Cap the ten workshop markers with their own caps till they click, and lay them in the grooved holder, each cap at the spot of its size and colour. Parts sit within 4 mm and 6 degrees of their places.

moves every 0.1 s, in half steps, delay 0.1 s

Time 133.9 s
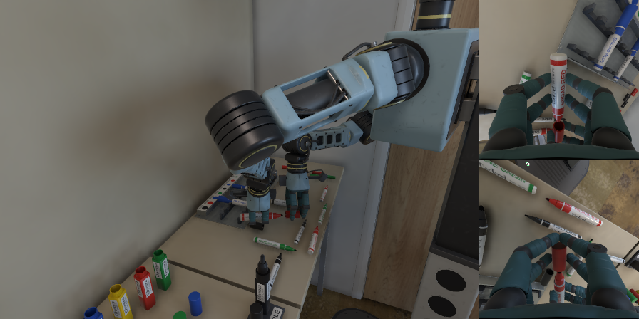C523 R540627437501598480504480402000t519494630i519507631m481518631r481482631e605575487 L509627435499591541497459591013t519514630i519484631m481484631r481514630e503532351

L503500501
hold
hold
L503498501
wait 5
Rt500501499
hold
hold
Lt499463473m500551446r500450448
Rt500502500
Rt500503500i500496499
hold
hold
hold
R502500499i500496498 L504498499500498500500
R499502498 L507498500
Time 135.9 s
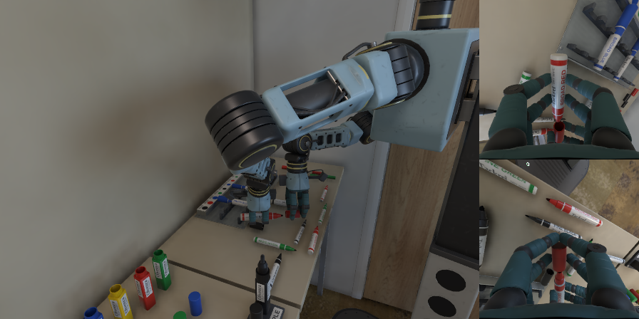C523 R540627437501598480504480402000t519494631i519507631m481518631r481482631e605575487 L509627435499591541497459591013t518514630i519484631m481484631r481514630e503532351

R492502498t500502499 L514498500
R487502499i500497498 L520498501
R483500499499500503500 L524498501
R481500500501502504500 L524498501
R483500499500502507500 L523498502
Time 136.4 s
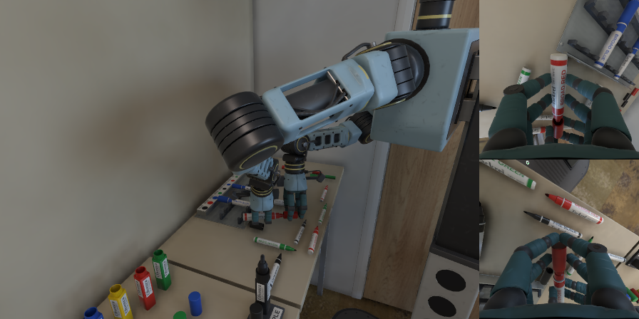C523 R538627437501598480504480402000t519494631i519507630m481518631r481482631e604575486 L512627435498591541496459591013t518514630i519484631m481484631r481514630e503532351

R484500498500502507500 L520500501
R484500498 L522500500
R483498499 L524498501
R484498501 L523498502
R484496501t499504498i500492497m500492498r500508498 L523498502500500500500
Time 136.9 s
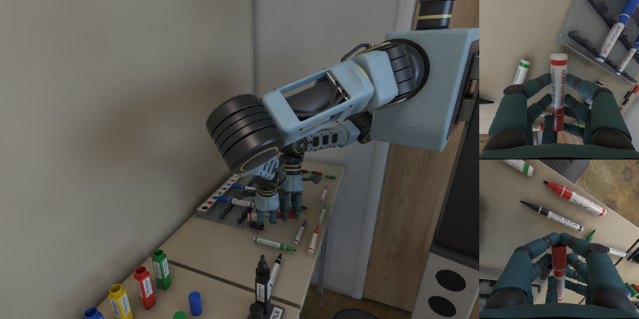C523 R534627437498598480503480402000t519494631i519507630m481518630r481482631e602574485 L515627435498591541496459591013t518514630i519484631m481484631r481514630e503533351

Rt499507497i500488495m500488496r500512496 L523500502t501462471i500552446m500551448r500450447
hold
R496494501 L516500499
R503494501 L507500500
R510496501 L500500500
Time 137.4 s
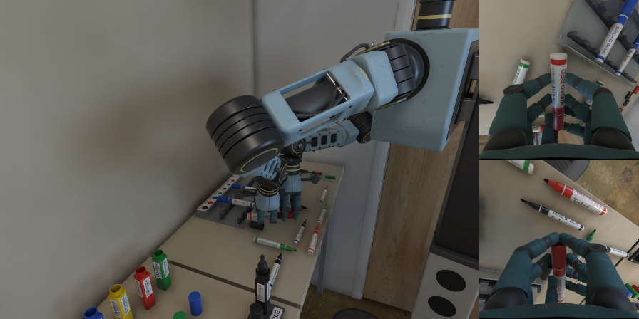C523 R534628437498598480504480402000t520494631i519506630m481517630r481483630e602573485 L515626435496591541497459591013t520514630i519484631m481484631r481514630e503533352

R516496502 L493500500
R514498500
Rt500506497i500491496m500491497r500510497
Ri500489495m500490496r500511496 L494500499
Rt500507497m500489496r500512496
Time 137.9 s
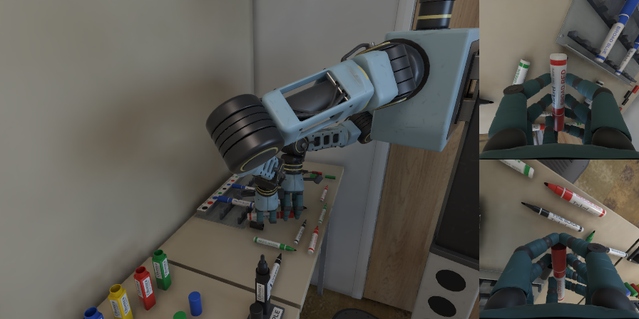C523 R535627437497598480503480402000t519495630i519506630m481517630r481483631e603574486 L515627435498591541496459591013t519514630i519484631m481484631r481514630e503533351

R507498500
hold
R513496501t500504498i500491496m500491497r500510497
R524492503t500495500i500502499m500497499r500503499
R535480506t500488500i500511500m500502500r500499500
R540462510t500486500i500515501m500504500r500497500
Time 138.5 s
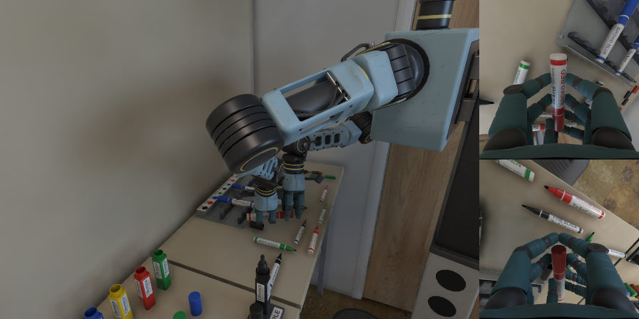C523 R536627437497598480503480402000t519492630i519507630m481518631r481482631e604575486 L514627435499591541496459591013t519514630i519484631m481484631r481514630e503533351

R538450521m500503500r500497500 L498498504501494497500e496496508
R534446537502504499500 L496498508501482490500
R539442570505510497500e523486564 L488498518500458478500
R551432610507516496500e536476591 L480500528500430464500
R564428647510522493500e553458621 L474500536499406451500
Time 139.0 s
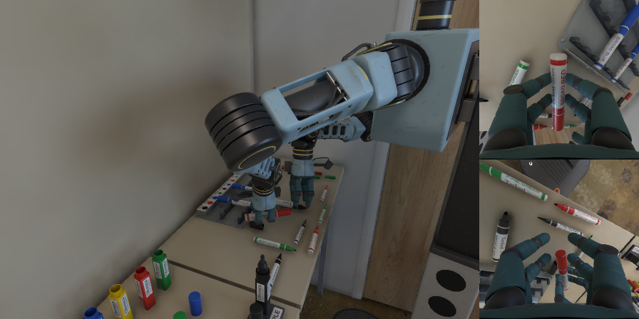C523 R544617444496598481500481402025t519479630i519521631m481521631r481479631e609575493 L512627437499591541481460590013t519514630i519484631m481484631r481514630e502533352

R574434671510526493500e574454624 L468500543498390442500
R579454682512528492500 L468500545495382438500
R582480686512528492500 L465500545494380437500
R582510686513528491500 L465500545491380436500
R584538686514528493500 L465500545491380436500
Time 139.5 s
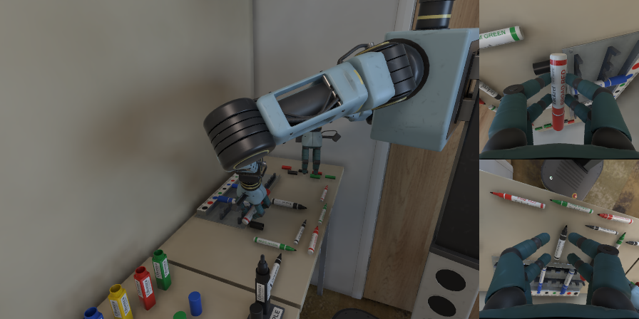C523 R558607479497599489482488402026t519479630i519521631m481521631r481479631e625568516 L506627445506591540413485546013t519514630i519484631m481484631r481514630e501536358

R582568686513528494500 L466500546489380436500e491516542
R581596684514528496500 L466500546487380437500
R573604665512526497500 L466500546484380436500
R563594636511522498500 L465500545483380437500
R544568593509516499500 L465500542480386441500
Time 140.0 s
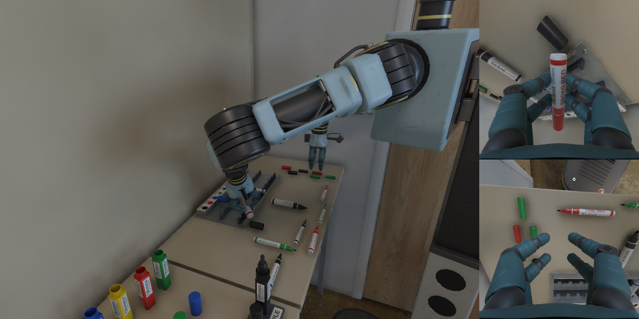C523 R573623515499600497463497407026t519479631i519521631m481521631r481479631e648560525 L498628455513591540411529464013t519514629i519484631m481484631r481514630e499539366

R527540552 L469500537482398447500
L475506528485420459500
L483518518491448472500
L489532509496472486500
L493544504
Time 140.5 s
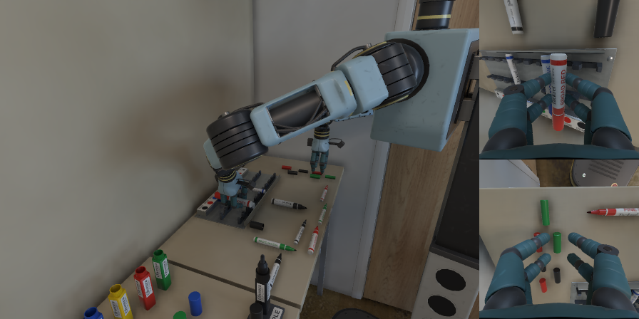C523 R578630524500600500458500409026t519479631i519521631m481521631r481479631e653559525 L493629462518590539460543419013t519514629i519484631m481484631r481514630e499543374

L495544503t500478488i500535479m500534480r500467479
L497536502t500499500i500499500m500501500r500501500
L497522499t500502500i500498500m500498500r500502500
Lt500504500i500496500m500496500r500504500
Lt500506500i500495500m500495500r500506500
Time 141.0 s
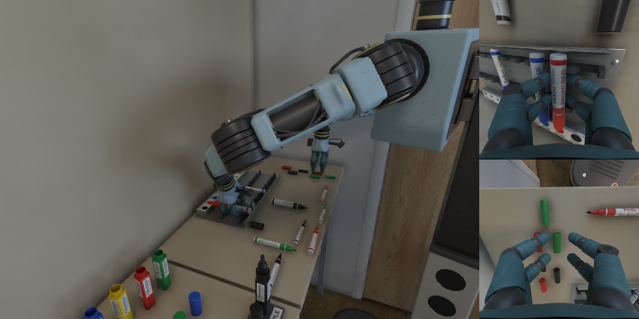C523 R578630524500600500459500409026t519479631i519521631m481521631r481479631e653559525 L492637462518590540463544418019t519516630i519481631m481482631r481517631e501547377

Lt499507501i500495500m500494500r500507500
Lt499505501i500497500m500497500r500505500
L502498499r500502500
L502498499500500500500
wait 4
R499498498
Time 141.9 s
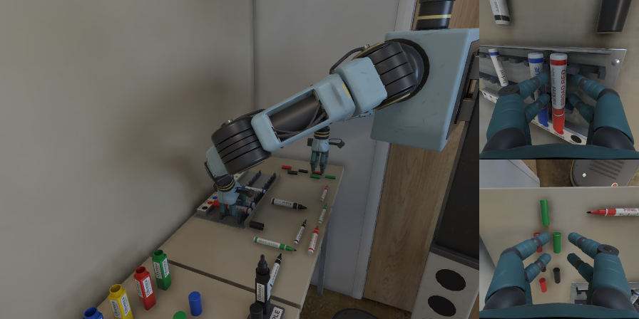C523 R578630524500600500458500409026t519479631i519521631m481521631r481479631e653559525 L492637462518590540462544418030t518523631i519477631m481477631r481523631e501548378

hold
hold
R502500499
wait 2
R489498498500498500500 L498486494
R471496495500494500500 L497472488
R428494492500486500500 L492450477
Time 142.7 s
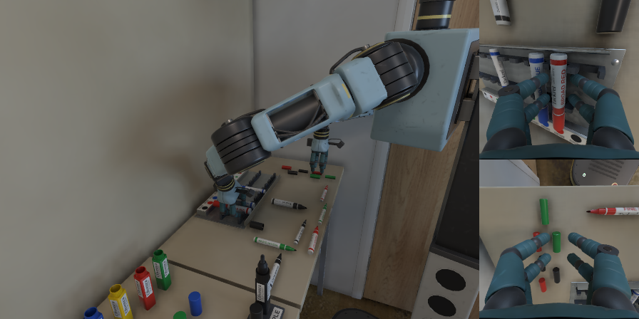C523 R577630524500600500459500409026t519479631i519521631m481521631r481479631e652559525 L491636462518590540462544418030t518523631i519477631m481477631r481523631e501547377

R389492492500478500500 L490438471
R368492489500474500500 L491448475
R371490489500476500500 L493466486e495478484
R408492491503482501500 L498486494
R446494495
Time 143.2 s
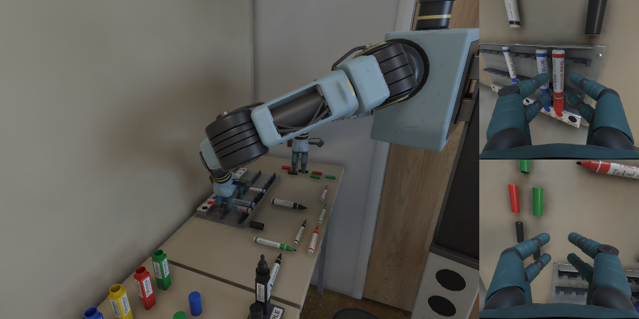C523 R555629523501600499472499404026t519479631i519521631m481521631r481479631e633563523 L489627458518590540462544418030t518523631i519477631m481477631r481523631e499542371

hold
R496498498
hold
hold
hold
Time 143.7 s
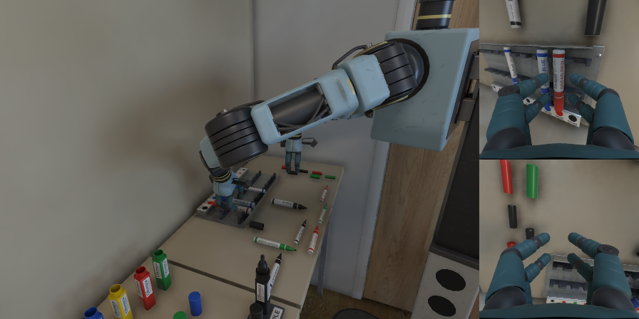C523 R550628522500600500475500403026t519479631i519521631m481521631r481479631e626563521 L490627458518590540462544418030t518523631i519477631m481477631r481523631e499541371

B500500496
B500500483
B499501465
B499501448
B499502437
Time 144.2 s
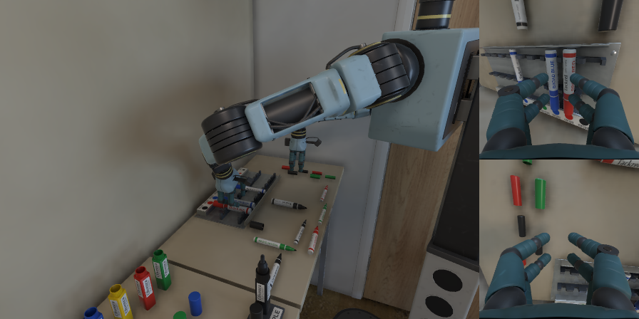C523 R557628526500600500469501405026t519479631i519521631m481521631r481479631e631563520 L492627465521590539457544421030t518523631i519477631m481477631r481523631e497541376

B499501433
B499501435
B499501444
B499501459
B499501478
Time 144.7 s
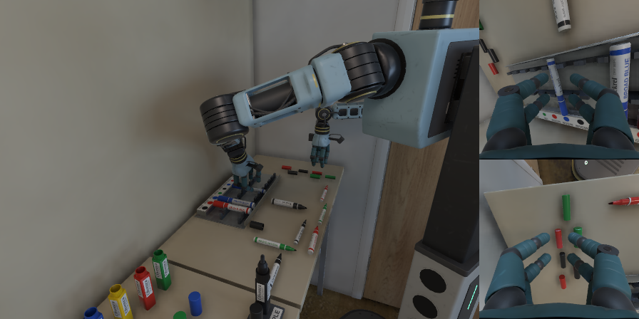C523 R583628535500600500449500414026t519479631i519521631m481521631r481479631e654563513 L507627490528590533441543432030t518523631i519477631m481477631r481523631e491541402

hold
hold
hold
hold
hold
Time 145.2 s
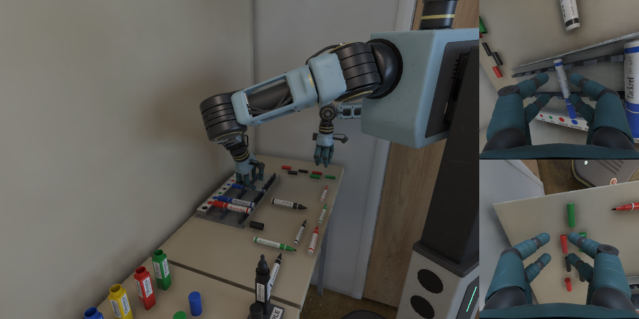C523 R585628535500600500447500415026t519479631i519521631m481521631r481479631e658563512 L508627492529590532440544433030t518523631i519477631m481477631r481523631e491541406

Lm500499500r500501500
Lt500507502i500493502m500492502r500507502
Lt500522504i500478504m500478504r500522504
Lt500535502i500465502m500465502r500535502
Lt500535498i500464498m500464498r500536498
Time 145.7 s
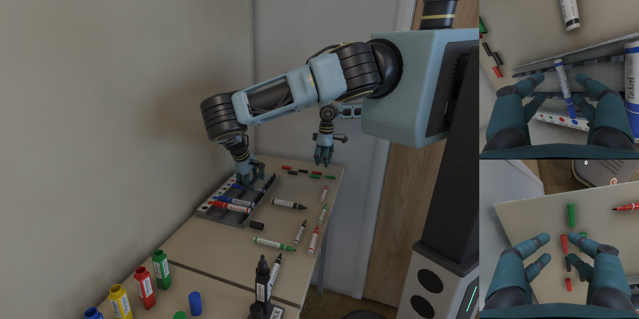C523 R585628535500600500447500415026t519479631i519521631m481521631r481479631e658563512 L508627492529590532440544433055t518537634i519465634m481465634r481535634e491541406

hold
hold
Li500494498
hold
R499498498t500499500i500499500r500501500 L502498496t500493500i500506500m500507500r500493500
R489496502500498500500t500503500i500494499m500495499r500506499 L508498487501506504500t500488500i500511500m500512500r500488500
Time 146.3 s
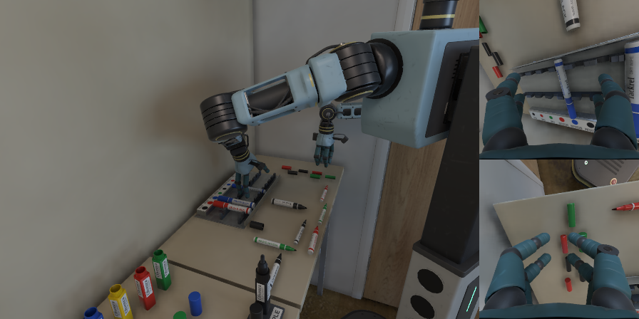C523 R585628535500600500447500415026t519479631i519521631m481521631r481479631e658563512 L508627492529590532440544433111t518566631i519435631m481435631r481565631e491541406

R471494507500494500500t500500501i500499500m500501500r500501500 L518496469499516510500i500511500r500488500
R438496515500486500500t500503500i500495499m500495499r500505499 L540494433500538522500t500490499i500510499m500511499r500489499
R411500521500482500500t499500500i500499500m500501500r500500501 L562494394499560534500t500489500i500510500m500511500r500489500
R412506519501482502500t500501500i500501500m500500501 L581500358497582543500t500489496i500511498m500511496r500489494
R431510515501486502500 L591508337494596545500t500488488i500511492m500512489r500488488
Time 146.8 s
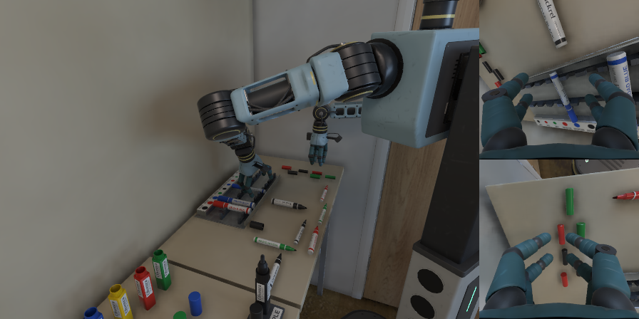C523 R577628538500600500452500412020t519481631i519517631m481518630r481483631e648562512 L513626484525593528425537444084t518550631i519449631m481450631r481549631e490539401

R461508506r500499500 L599516327491604544500t500484483i500512487m500515485r500483483
L604524326486606540500t500486485i500516483m500515484r500485485e502498463
L601532333484604537500t500489489i500514486m500512488r500489489e505512482
L592536346482596531500t500491493i500510489m500509491r500491492e506522498
L571532379484576523500t500492496i500508493m500508494r500492495
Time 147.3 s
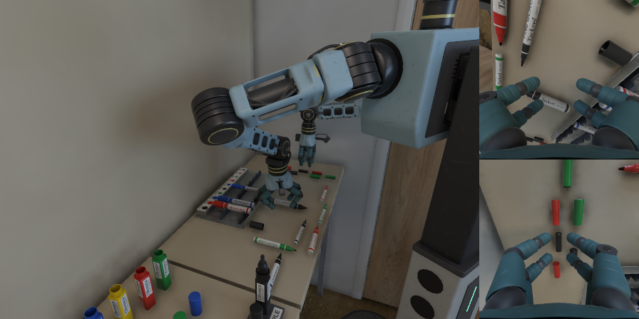C523 R568629539500600500458500409022t519481631i519519631m481520631r481481631e638560511 L531630450509599510401508507042t518528613i519469616m481471614r481528614e489537390

L550524417487552513500i500508496m500508497r500492497
L528514455493528507500t500495500i500508498m500503499r500497499
L513506480t500497500m500505500r500496500
Lt500497499i500504498m500504498r500496498
Lt500493496i500509494m500512494r500489494
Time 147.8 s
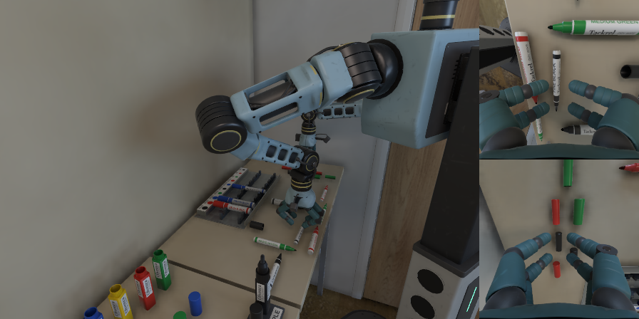C523 R568629540500600500458500409022t519481631i519519631m481520631r481481631e638560511 L541635433500600501409500542022t518519609i519480609m481479609r481520609e490541391

Lt500500501i500501500m500501500r500499500
Lt500502502i500499502
R503504501 L502504499t500503502
R503512501 L502514499
R503530501 L502532499
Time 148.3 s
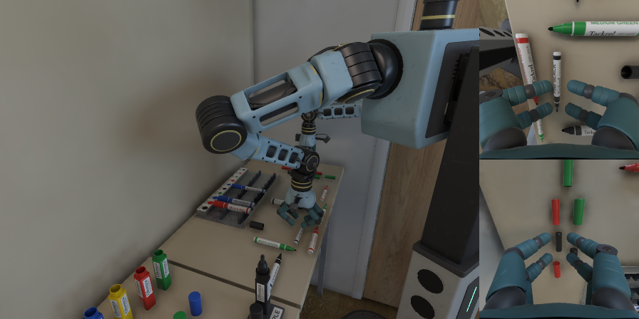C523 R568630540500600500458500409022t519481631i519519631m481520631r481481631e638560511 L541635433500600501409500542018t518518609i519483609m481483608r481517608e490541391

R502550499t500501500i500499500m500498500r500501500 L502552499t500499500i500501500m500501500r500499501
R502556499t500505500i500496500m500494500r500505500 L501556497t500495500i500505500m500505500r500496500
R503548498 L502548499500502500500r500495500
R503530498t500505500i500496500m500494500r500505500 L502530499t500495500i500505500m500505500r500495500
Rt500505500i500496500m500494500r500505500 Lt500495500i500505500m500505500r500495500
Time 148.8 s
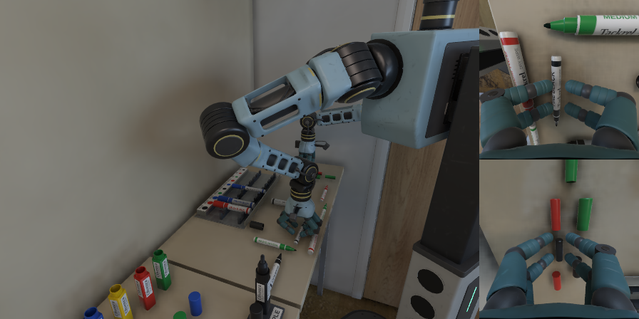C523 R568638540500600500458500409016t519485631i519516631m481516631r481484631e635561508 L541644433500600500409500542012t518514609i519486609m481485609r481515609e492545394

Rt500505500i500496500m500494500r500505500 L503504498500500500500t500495500i500505500m500505500r500495500
Rt500505500i500496500m500499500r500501500 Lt500500499i500501500m500501500r500499500
Rt500505500i500496500m500500499r500500499 Lt500491492i500513489m500513489r500487489
Rt500505500i500496500r500500499 Lt500485484i500522475m500522476r500478476
Ri500496500 L502496499t500481480i500525467m500525468r500475468
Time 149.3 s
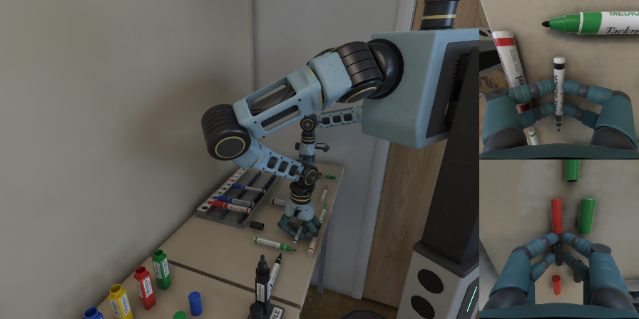C523 R568640540500600500458500409003t519492631i519511631m481513632r481486632e634562508 L541645432500600500409500543006t518511609i519489609m481489609r481511609e492546394

Ri500496500 L502484499t500483483i500524470m500524471r500476471
Ri500495500 L502464499i500523472
Rt500502499i500497499m500497499r500503499 L501438502e490468488
R502496499t500506497i500493496m500492497r500508497 L501432509499498498500m500523472r500477472
R502486499t500509496i500489494m500487495r500513495 L503440522497498495500
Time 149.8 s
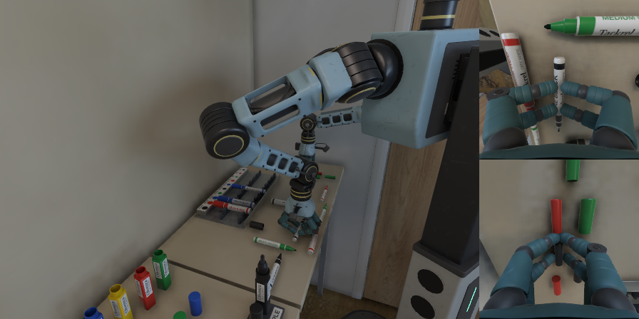C523 R568640540500600500458500409000t519494631i519508631m481513631r481486631e634562508 L541641432500600500409500542002t519509606i519491607m481491607r481509607e491544392

R502464499t500509496i500488494m500487495r500513495 L505460540495496489500
R502438499500498500500 L504478557495496484500
R501432490502484503500m500488495 L504488572494494480500
R495440477503464508500 L504492579493494478500
R485460459507434514500 L505494580493494478500
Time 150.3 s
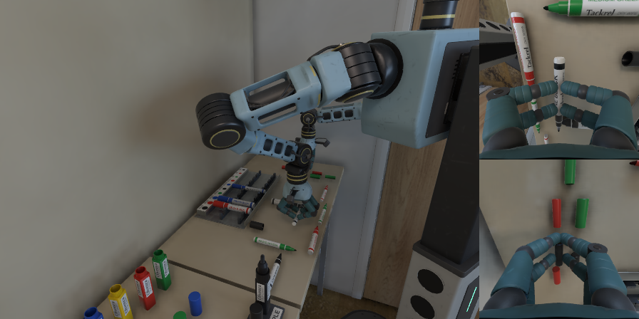C523 R568632539499600501459500409000t519496631i519507631m481512631r481488631e637560510 L541633441508600497409508540002t519509606i519491607m481491607r481509607e490540396

R479478442513406520500 L505494580493494478500
R472488428520386523500t500504498i500493497m500493497r500507497 L505494580493494478500
R469494420527374523500t500501499i500497499m500496499r500504499 L503494582491494479500
R467496417533372521500 L505494583491494479500
R466496415538370521500i500498499 L506494585491494479500e517510566
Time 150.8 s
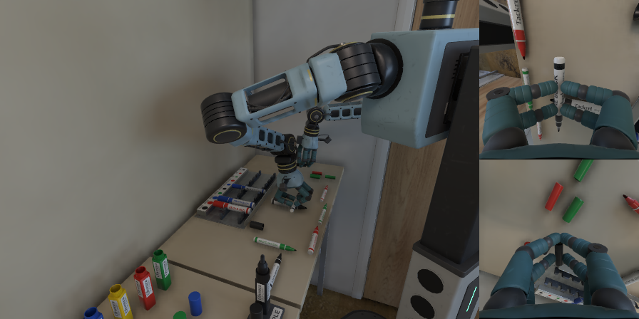C523 R563627529485599506520509403000t519495631i519508631m481512631r481487631e646561512 L542632457523597492410524535002t519509606i519491607m481491607r481509607e491542406

R466496412541376519500i500497498 L508494588493494478500
R467496409544384516500 L511494589492494481500
R472498421538408514500 L510496577495494484500
R480498441527436508500 L509496557496496491500
R489498464515466505500i500497499 L506498532
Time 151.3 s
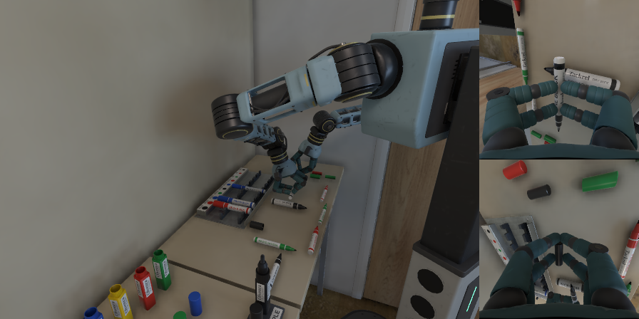C523 R555626512465593513582537456000t519495630i519508630m481512631r481487631e650561513 L544631475537592487413539530002t519509606i519491607m481491607r481509607e495545420

R496498483507484503500
hold
hold
hold
R501498497 L503500501502500499500
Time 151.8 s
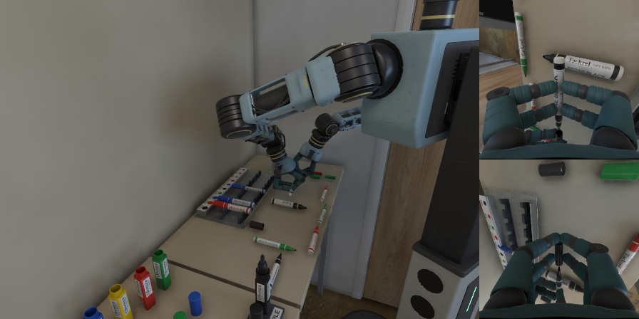C523 R553626507460591513586542472000t519495630i519508630m481512631r481487631e649561513 L544631479539591487413541529002t519509606i519491607m481491607r481509607e497546423

R499498496 L502500503
R498498489 L506500508503498498500
R496498483 L507500514
R496500479494498502500 L509500518
R496500479488494503500 L508500519
R496502483484492505500 L507500517
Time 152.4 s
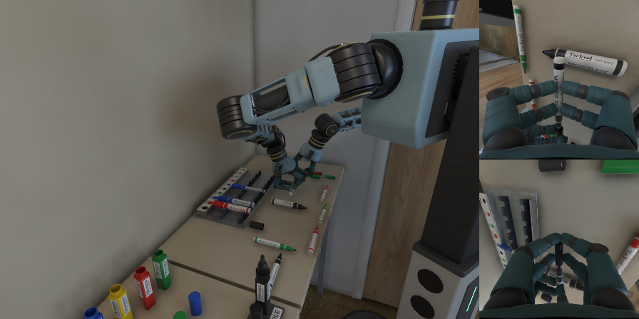C523 R553626505460591512586542472000t519495630i519508630m481512631r481487631e648561512 L545631481540591489414542529002t519509606i519491607m481491607r481509607e498546424

R496502486483492507500 L507498514
R495504484486494504500 L508498516
R494502480 L509498518
R494502480 L509498518
R493500478t499505498i500492497m500491497r500509497 L508496516
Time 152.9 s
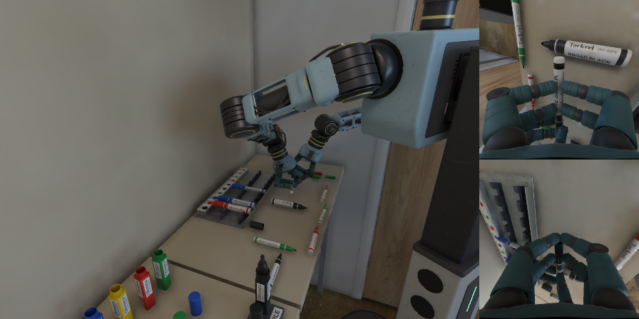C523 R552627503457590502586541471000t519495630i519508631m481512631r481487631e649561512 L546631484540591488414542528002t519509606i519491607m481491607r481509607e500547427

Rt499508496i500487494m500487494r500513494 L507496514
hold
R498498487 L504494507
R501498494r500512495 L503494498
R503498501 L501494490
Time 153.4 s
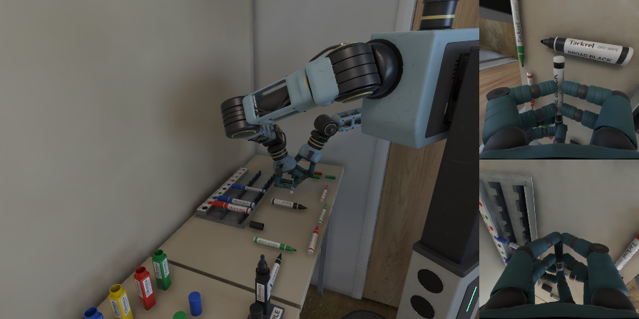C523 R551627502458591502587541471000t520496630i519509631m481511631r481488631e649562512 L546632485540591489413542528002t519509606i519491607m481491607r481509607e500547427

R506500508 L498496487
R504500509t499507497 L498498487
hold
hold
hold
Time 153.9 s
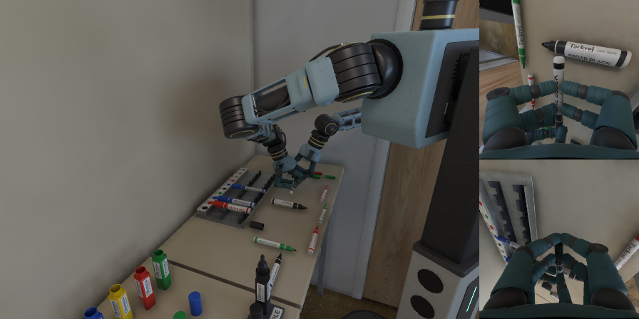C523 R552627503457590500587541471000t519496630i519508630m481511630r481488631e650561513 L546631483540591489414542528002t519509606i519491607m481491607r481509607e499547426

hold
R507496514t500505498i500490496m500490496r500510496
R514490524t500496500i500499498m500497498r500503498
R525474534t500487501i500509500m500506500r500495500
R530462535500502500500t499485501i500512501m500509501r500491501 L499498498501498502500
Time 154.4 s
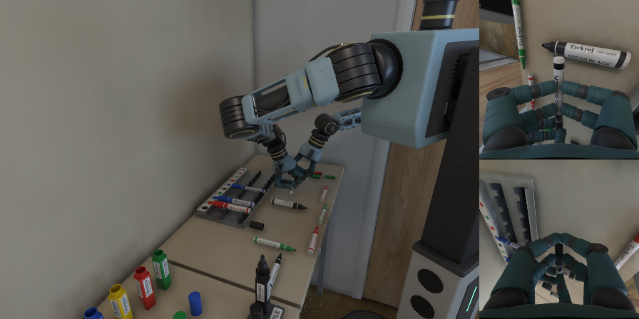C523 R552626504457590500587541471000t519495630i519508630m481511630r481489630e651561513 L546631483540591488414542528002t518509606i519491607m481491607r481509607e499547426

R530462531496512498500m500510502 L493498512499488506500
R524476532488528493500m500506501 L485500532497472509500
R520492544476556485500t500498500 L471500565494442516500
R519506562466584477500 L458502597494414520500
R521512575462604472500 L447502623497392524500
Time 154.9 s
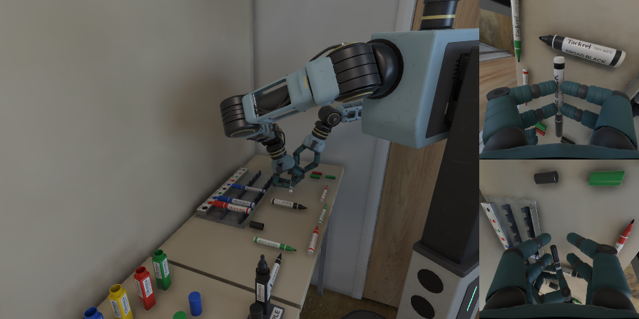C523 R558621512460592501583537458023t518481631i519519631m481520631r481481631e655558515 L544631487537592492409538516002t519509606i519491607m481491607r481509607e500546427

R521514579464612471500 L440502635498380523500
R519512569474600474500 L438500642502374518500
R515508552481578479500 L438500639508374512500
R511504531490550488500 L443500628511382505500
L451504611513396501500
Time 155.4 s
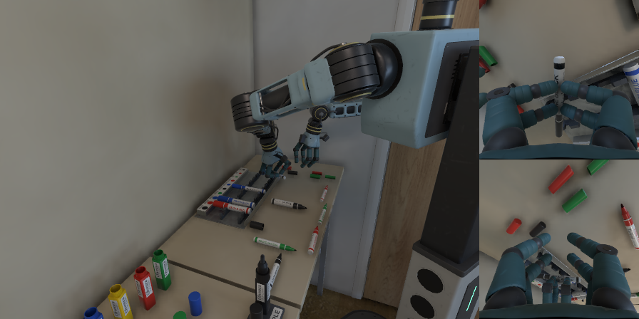C523 R561624526478598500539509408023t518480631i519520631m481520631r481480631e649559514 L531632514522597514422526443002t519509606i519491607m481491607r481509607e507547438

L464514579512426500500
L476526547510454501500
L485538522
L491546508t500487488i500520480m500519479r500480478
L497540502t500495496i500508494m500508494r500492494
